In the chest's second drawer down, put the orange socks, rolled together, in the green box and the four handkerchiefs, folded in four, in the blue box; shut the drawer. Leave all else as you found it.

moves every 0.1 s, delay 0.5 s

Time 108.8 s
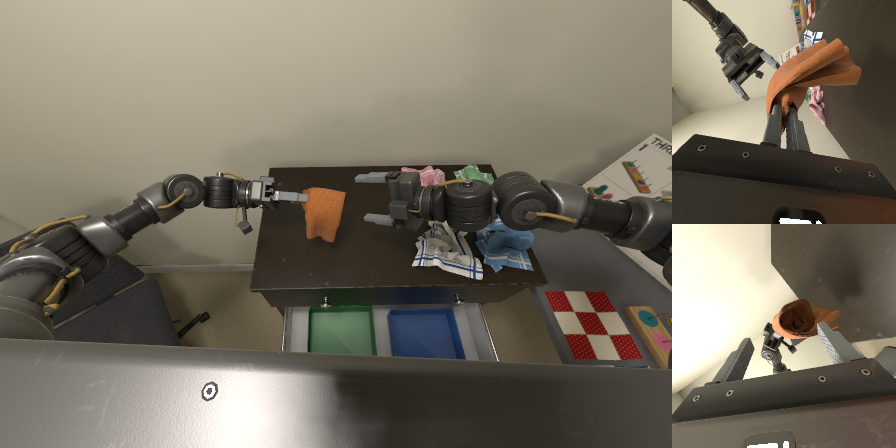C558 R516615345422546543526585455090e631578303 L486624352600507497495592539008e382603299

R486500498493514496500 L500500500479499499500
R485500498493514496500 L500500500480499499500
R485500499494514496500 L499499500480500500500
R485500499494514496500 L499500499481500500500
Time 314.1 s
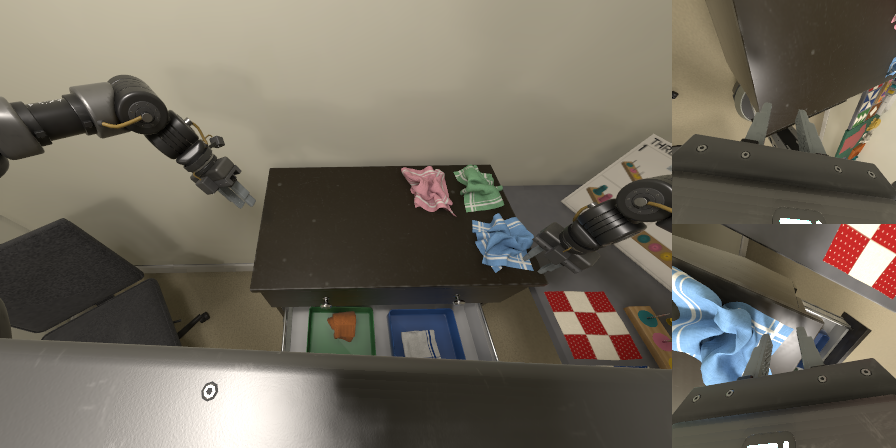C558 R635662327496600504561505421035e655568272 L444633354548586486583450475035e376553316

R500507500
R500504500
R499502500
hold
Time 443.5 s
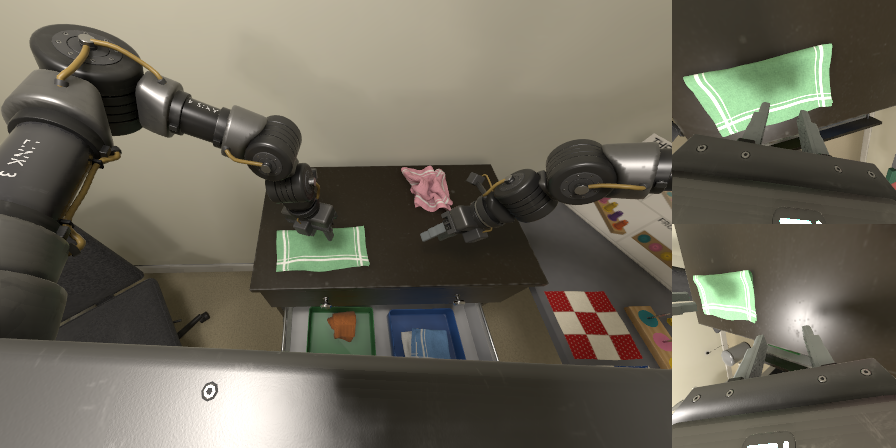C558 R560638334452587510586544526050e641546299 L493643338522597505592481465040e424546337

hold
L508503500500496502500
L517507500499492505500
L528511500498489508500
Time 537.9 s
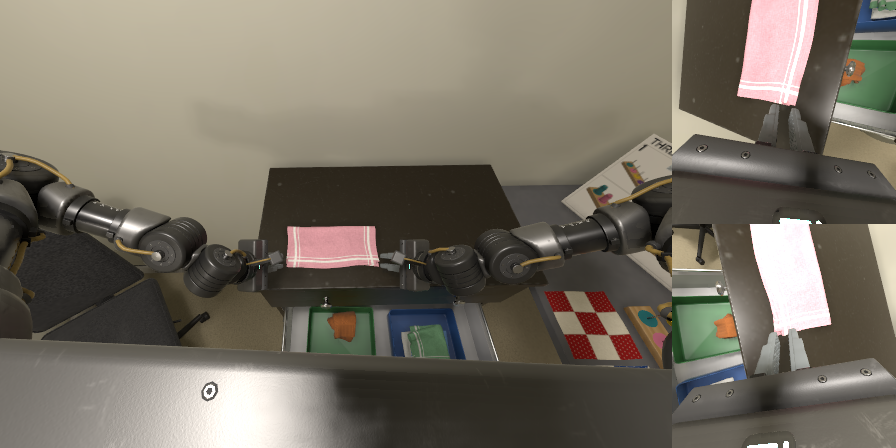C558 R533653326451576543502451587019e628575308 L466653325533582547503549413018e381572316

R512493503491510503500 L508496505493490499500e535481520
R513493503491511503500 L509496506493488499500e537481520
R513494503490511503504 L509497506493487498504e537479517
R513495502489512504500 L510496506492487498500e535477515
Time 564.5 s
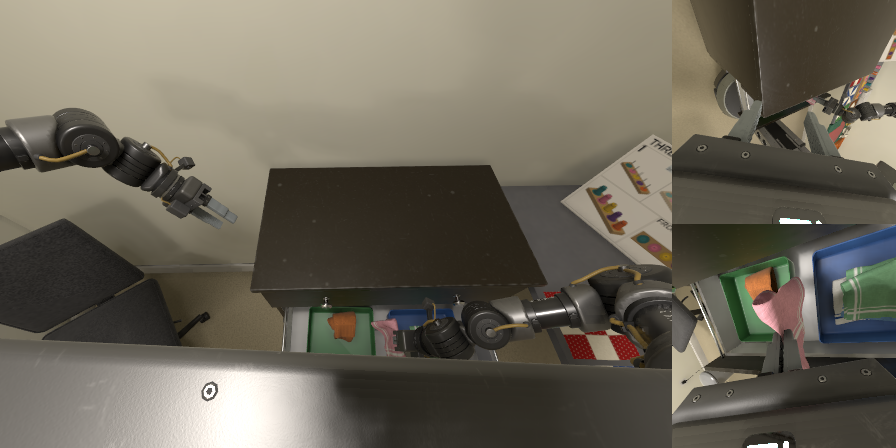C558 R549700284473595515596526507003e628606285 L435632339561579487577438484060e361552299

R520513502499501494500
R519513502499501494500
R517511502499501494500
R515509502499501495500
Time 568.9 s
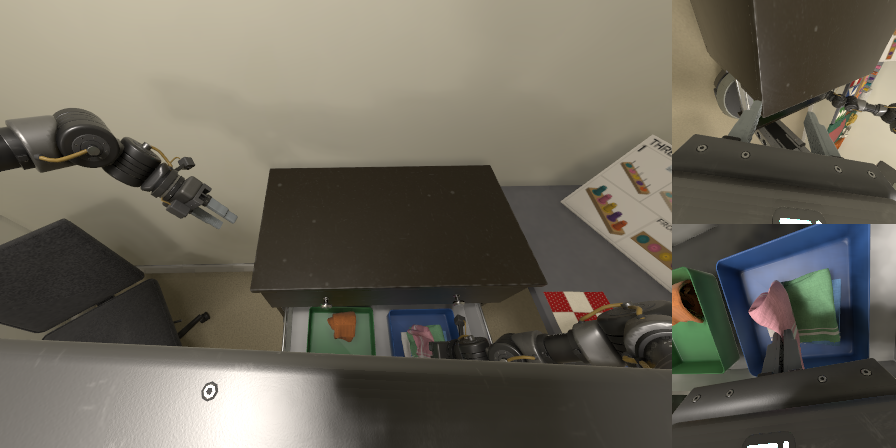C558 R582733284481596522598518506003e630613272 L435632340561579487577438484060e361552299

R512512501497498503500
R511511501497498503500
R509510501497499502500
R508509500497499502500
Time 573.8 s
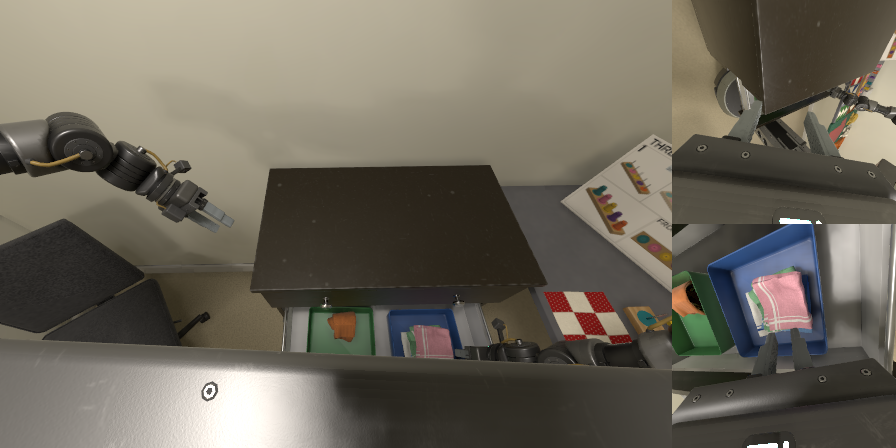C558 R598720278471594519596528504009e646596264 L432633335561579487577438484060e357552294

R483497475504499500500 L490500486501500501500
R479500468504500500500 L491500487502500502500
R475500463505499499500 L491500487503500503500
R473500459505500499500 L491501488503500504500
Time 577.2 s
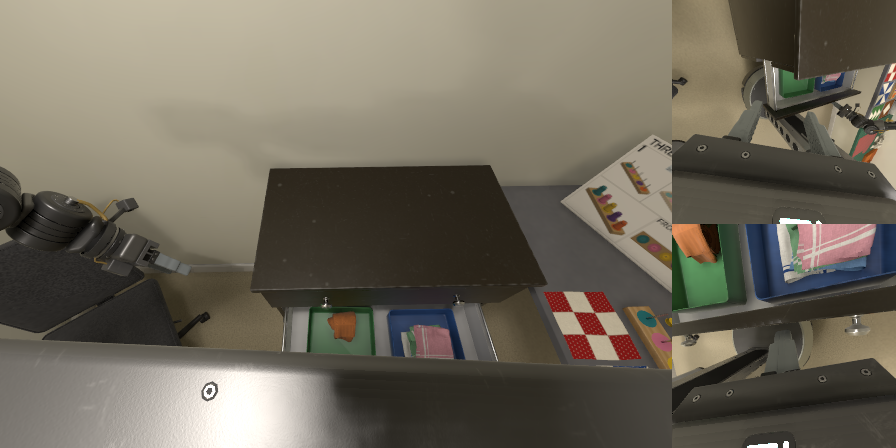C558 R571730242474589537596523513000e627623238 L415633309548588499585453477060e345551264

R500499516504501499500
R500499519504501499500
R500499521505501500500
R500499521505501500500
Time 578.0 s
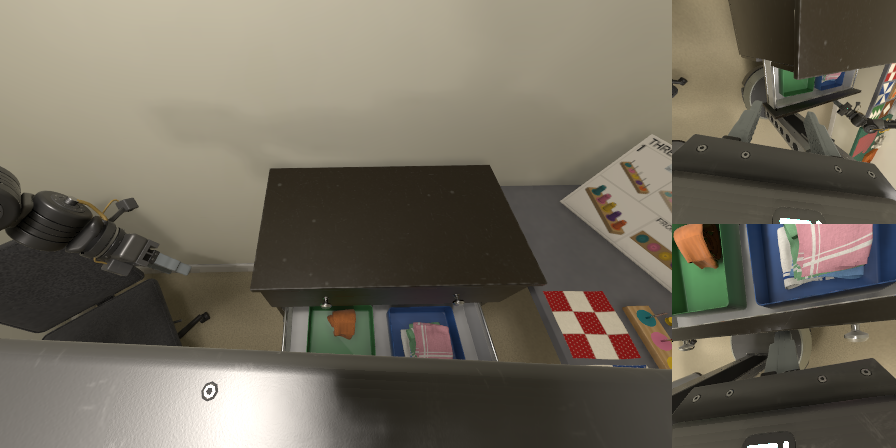C558 R571730247475588541597521513000e626624240 L415633309548588499585453477060e345551264

R500499526506502499500
R500499526507502499500
R500499526507501499500
R500499527506501499500
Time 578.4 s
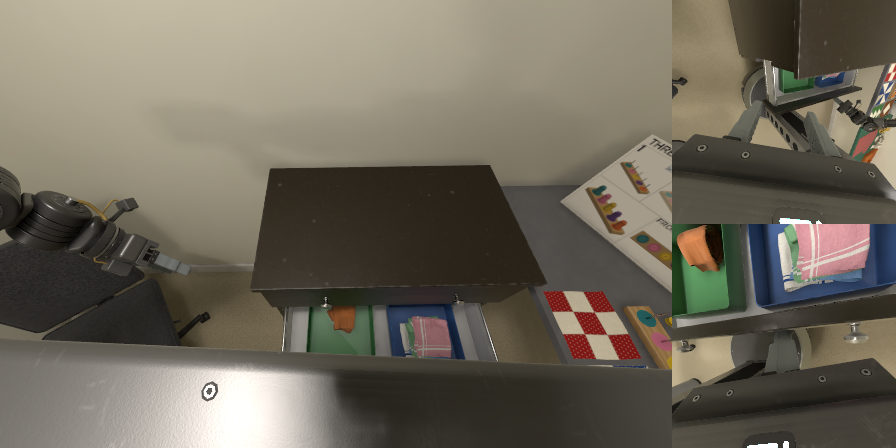C557 R571731253476586545597519514000e625625241 L415633309548588499585453477060e345551265

R500498527506501499500
R500498527506501499500
R500498527507501499500
R500499527507502499500e492505508
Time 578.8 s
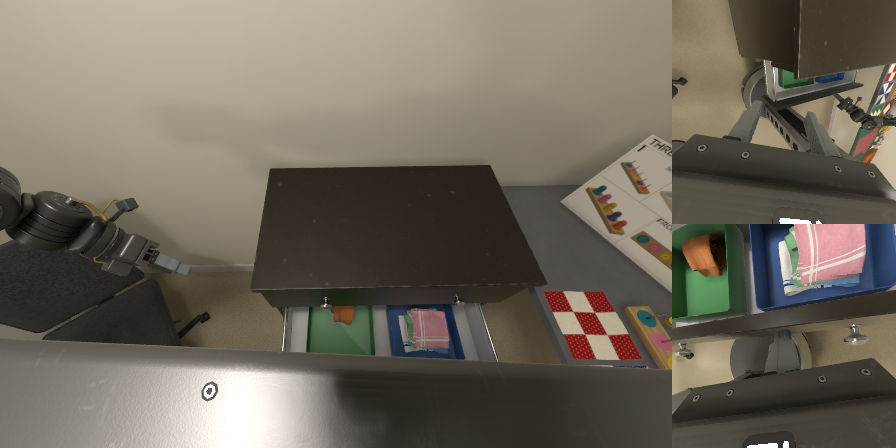C558 R571731261478583551597517514000e623626242 L415633309548588499585453477060e345551264

R500498526507502500500
R500498525507501500500
R500498525507501499500
R500498526507502499500
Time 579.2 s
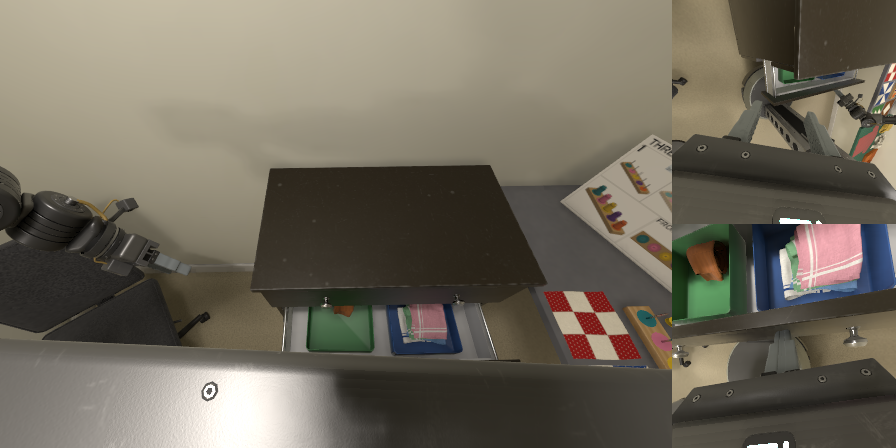C558 R570731268479581555598515515000e622627244 L415633309548588499585453477060e345551264

R500498526507502499500
R500498526508502499500
R500498527508502499500
R500498527508502499500
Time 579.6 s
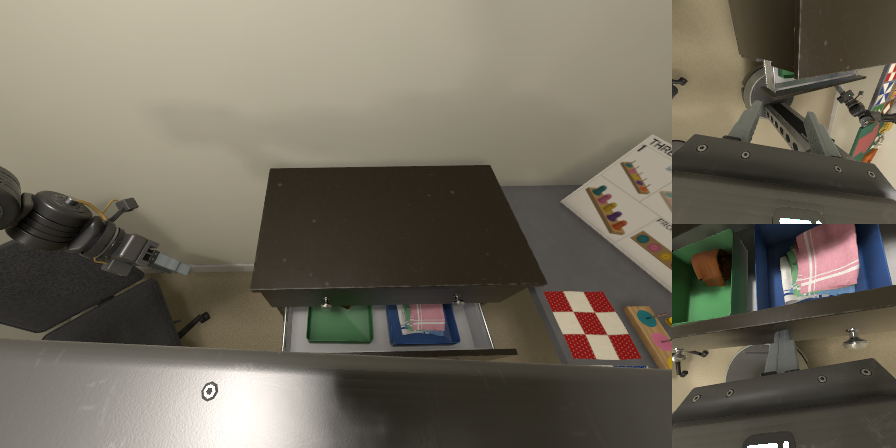C558 R570731275480577561598513515000e619629246 L415633309548588499585453477060e345551264

R500498527509502499500
R500498526509502498500
R500498525508502498500
R500498524507502499500
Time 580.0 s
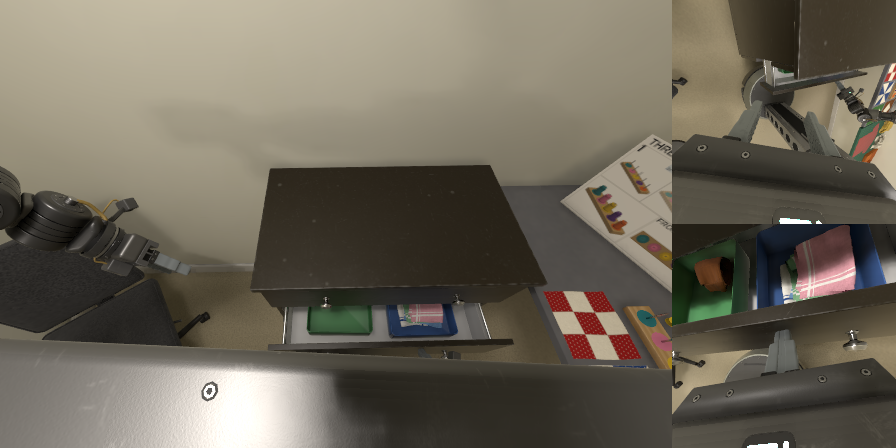C558 R570731283483572567598511514000e615631246 L415633309548588499585453477060e345551264

R500498524507502499500
R500498523507502499500
R500498521
R500498519504501500500
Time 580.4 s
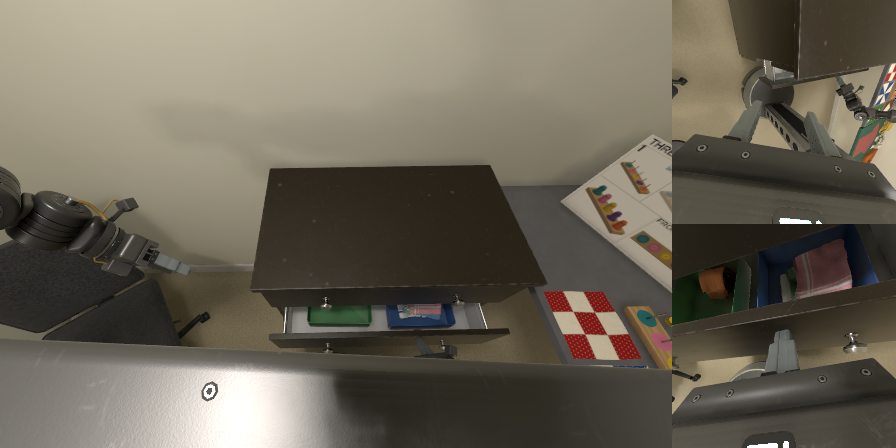C558 R570731291486566574599508513000e611633247 L415633309548588499585453477060e345551264

R500498518504501500500
R500498516
R500498515
R500498514
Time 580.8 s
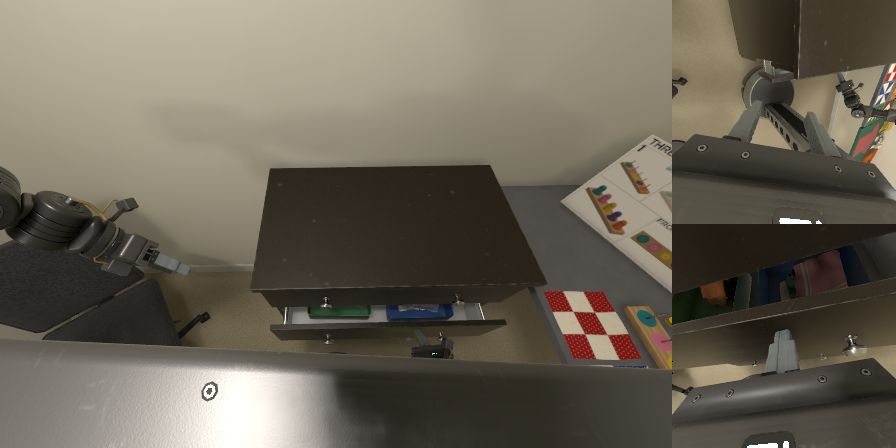C558 R569731298488560579599505511000e606635247 L415633309548588499585453477060e345551264

R500498514
R500498514
R500498513
R500498512
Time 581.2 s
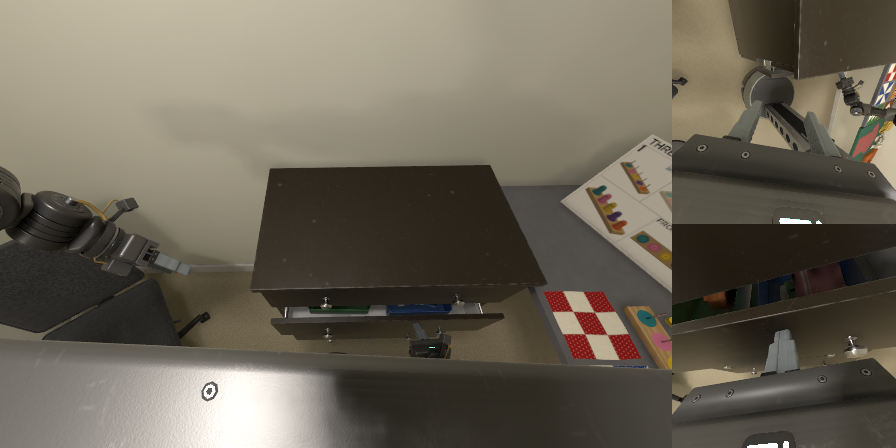C558 R569731302489558581599505510000e605636248 L415633309548588499585453477060e345551264

R500498511
R500498510
R501498509
hold
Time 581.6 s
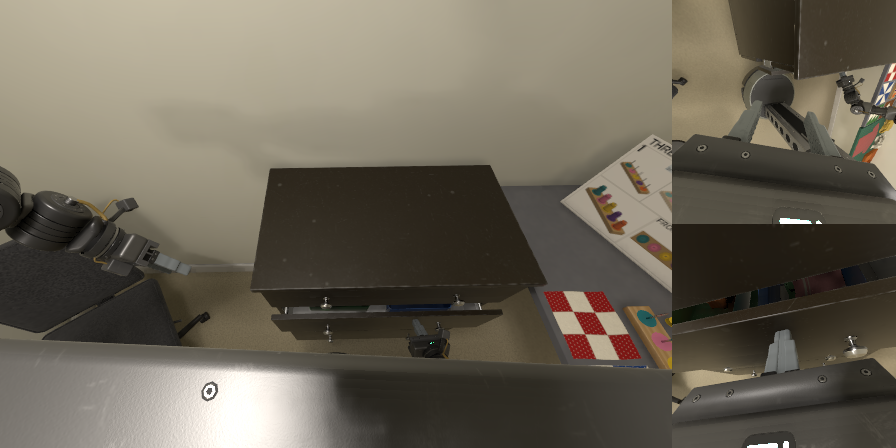C558 R569731305489558581599505510000e605636250 L415633309548588499585453477060e345551264

hold
hold
R501498507
R501497509
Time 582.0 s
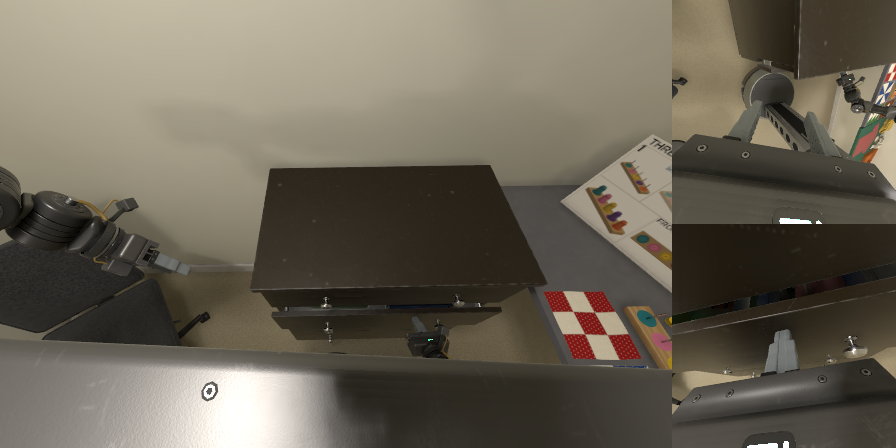C558 R569731307489558581599505510000e605636251 L415633309548588499585453477060e345551264

R501497510
R501497511
R501497511
R501497511
R501497510
R501497510
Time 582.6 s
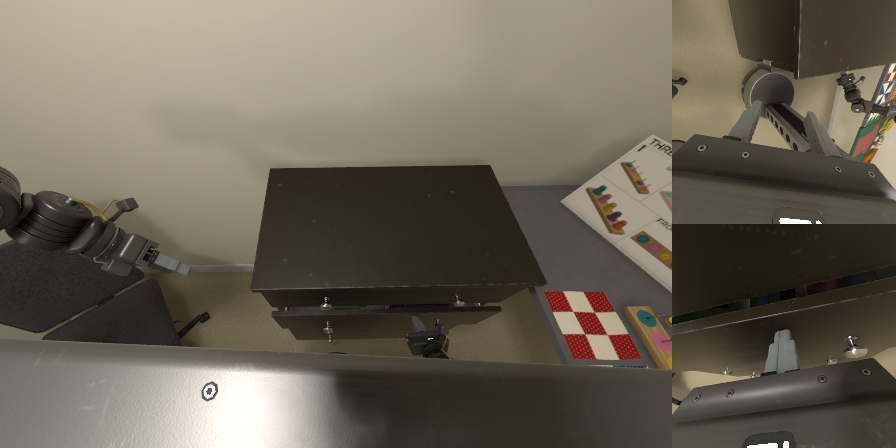C558 R569731308488558580599505511000e605636251 L415633309548588499585453477060e345551264

R501498510
R501498510
R501498509
R501498507
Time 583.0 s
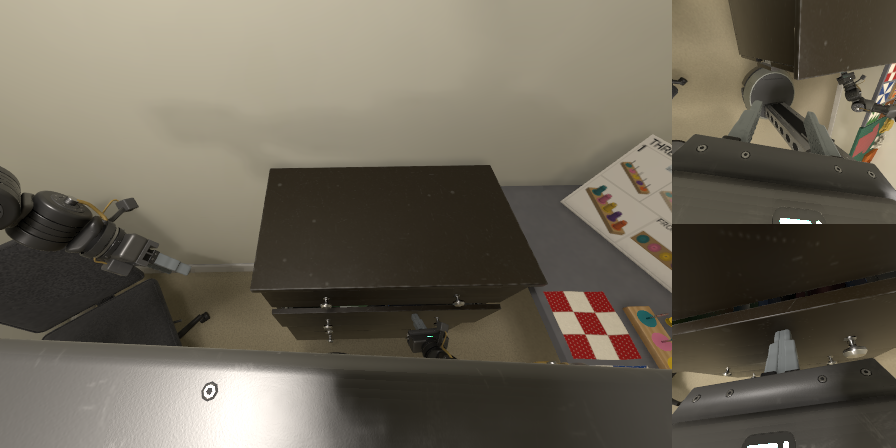C558 R569731310489558580599505511000e605635252 L415633309548588499585453477060e345551264

R501498505
R500499504e498500505
R500500503e498500505
R500500504
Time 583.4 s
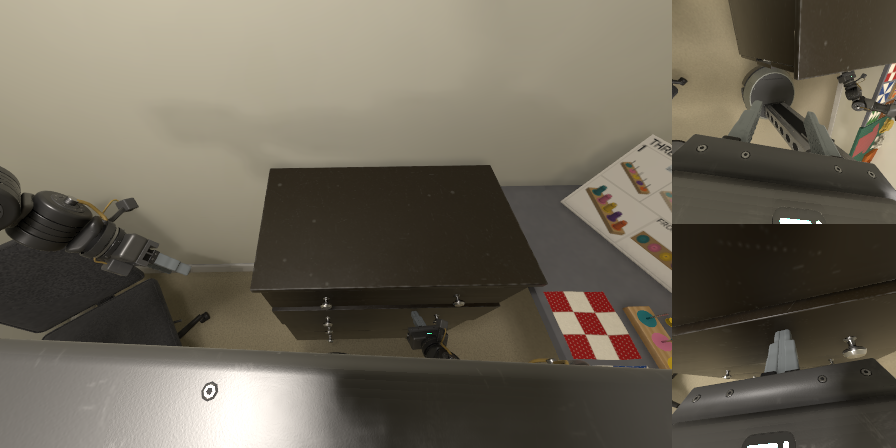C558 R569730312489558581599505510000e605635253 L415633309548588499585453477060e345551264

R500500503
R500499504
R500499506
R500499507
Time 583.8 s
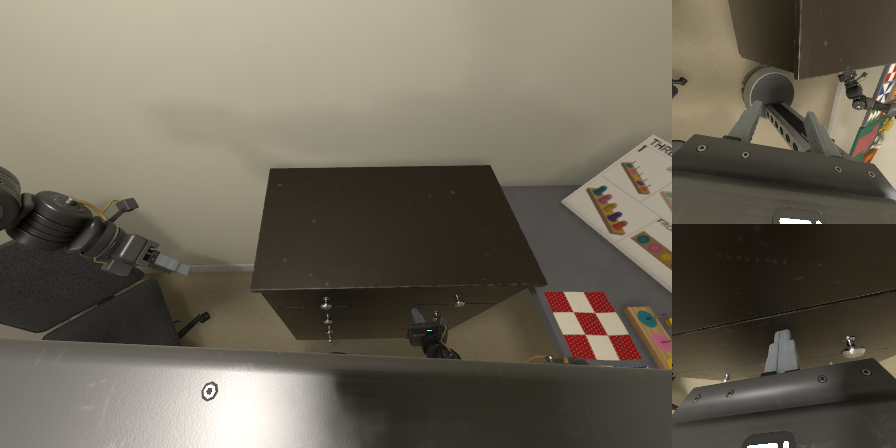C558 R569730314489557581599505510000e604635255 L415633309548588499585453477060e345551264

R500499508
R500499509
R500500501500500500500
R500500501501500500500
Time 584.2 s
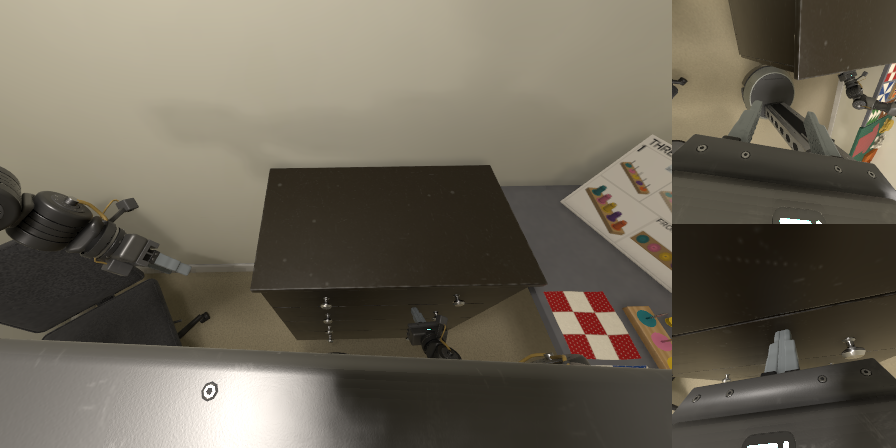C558 R569730314489558581599505510000e605635256 L415633309548588499585453477060e345551264

hold
hold
hold
hold
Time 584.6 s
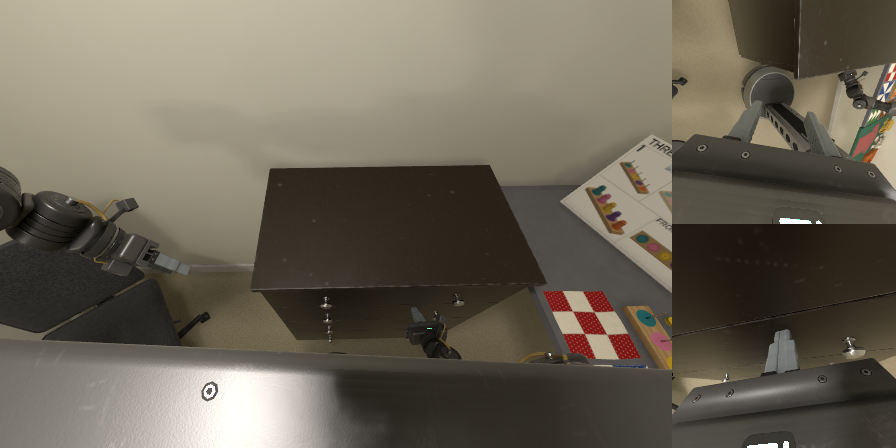C558 R569730314489558581599505510000e605635256 L415633309548588499585453477060e345551264

R500500501
R500500498501501500500
R500500494
R500500489
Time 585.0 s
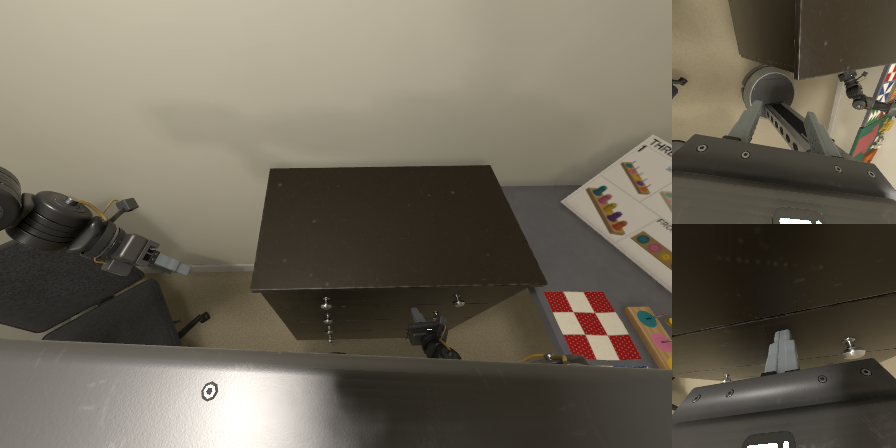C558 R569730314489557581599505510000e605635255 L415633309548588499585453477060e345551264

R500500486500499500510
R501500484500499500506
R501499483499500501518
R505496480498500501500
R510491478496499502526
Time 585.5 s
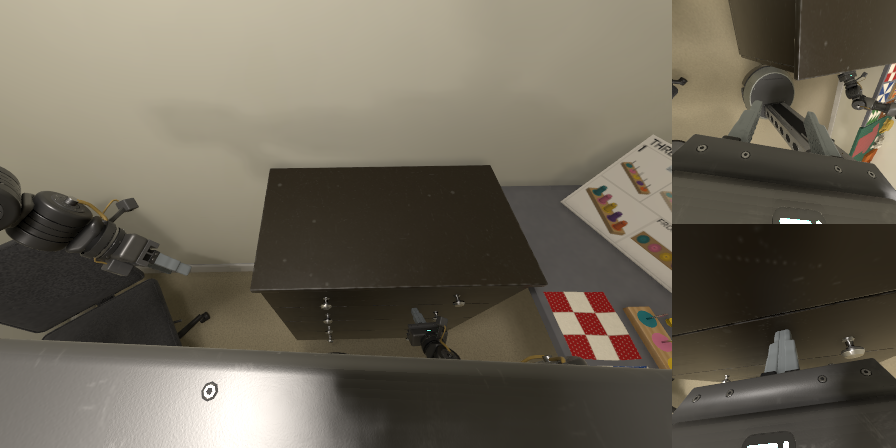C558 R570730312490557582599505510000e604636253 L415633308548588499585453477060e345551264

R518486474493497502500
R522480471490496504533
R526477469488496504500
R528475468487496505520
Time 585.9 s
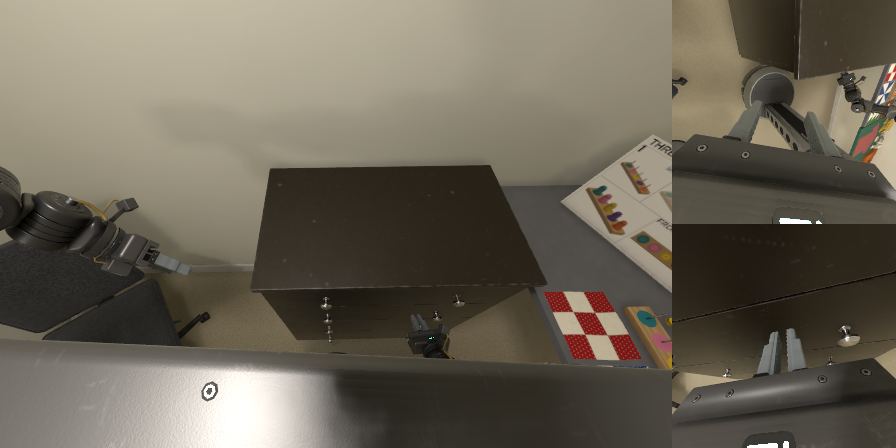C558 R570729305489558581599506510002e606635250 L415633308548588499585453477060e345551264

R528474469487496505500e547457505
R526475472488496505517
R522479476490496504500
R517484481492497503500
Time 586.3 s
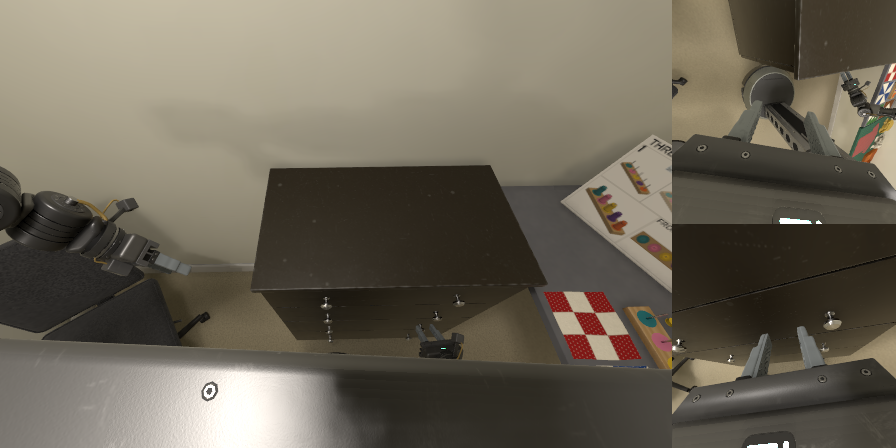C558 R578722294483567573599511513049e624625250 L415633309548588499585453477060e345551264

R510490489495498502500
R504496496
hold
hold
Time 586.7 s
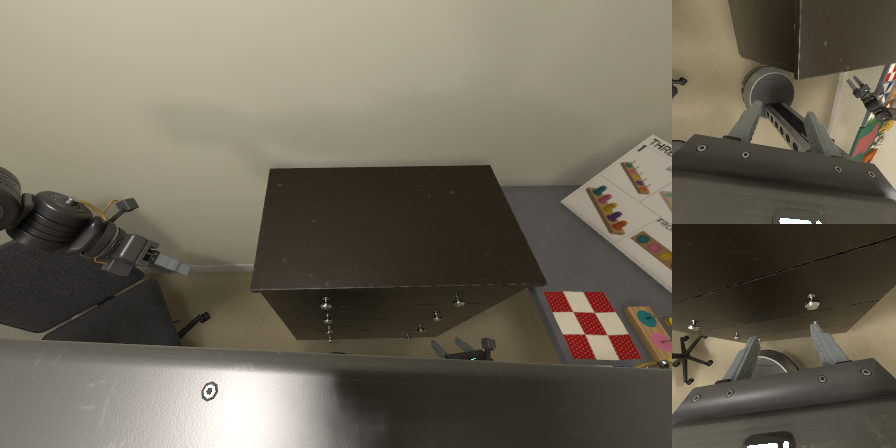C558 R588714284476576561597518515080e640609251 L415633309548588499585453477060e345551264

hold
hold
hold
hold
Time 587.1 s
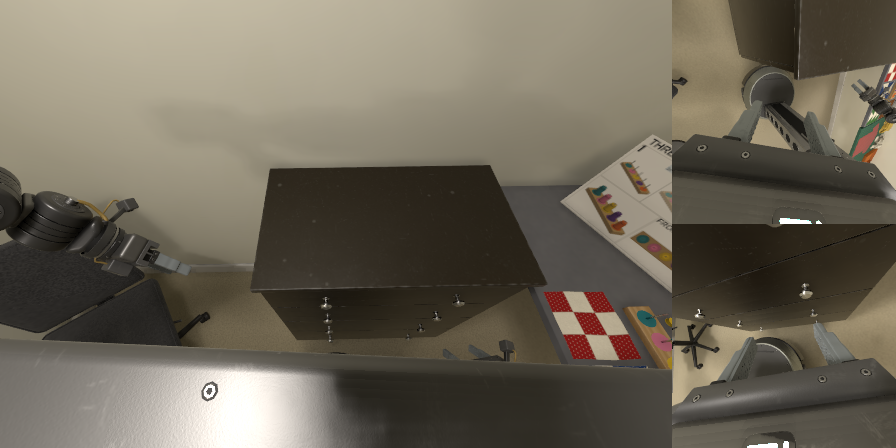C558 R591710280473579556596521516080e644604251 L415633309548588499585453477060e345551264

hold
hold
hold
hold
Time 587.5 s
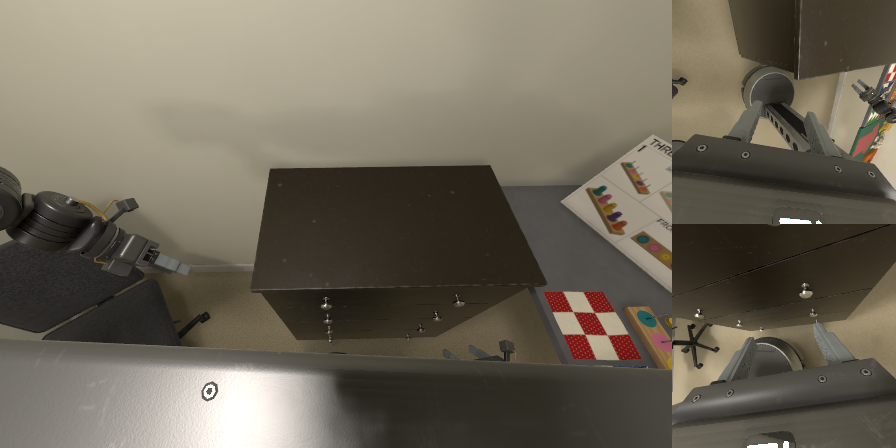C558 R591710280473579556596521517080e644604251 L415633308548588499585453477060e345551264

hold
hold
hold
hold
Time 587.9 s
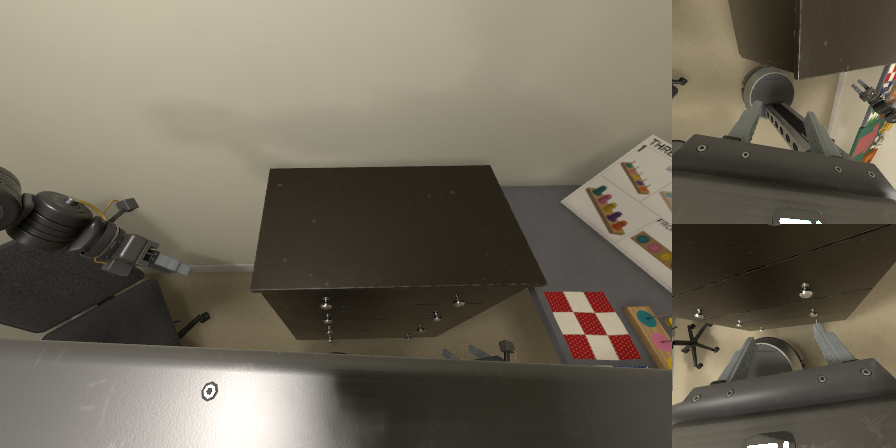C558 R591710280473579556596521517080e644604251 L415633308548588499585453477060e345551264

done
